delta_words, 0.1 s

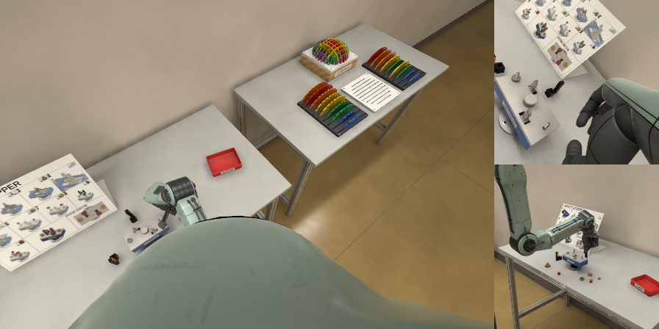R -311 847 336, 1 100 0, -90 1 45, 13, tips 22 34 129, 24 79 131, 8 53 90, -13 49 79. Base. Camera 988, 0 85 53, 100 0 0

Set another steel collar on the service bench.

R left 42 near 32 tipaway 0 open 1t500500500i500500500m500500500r500500499 B500500500
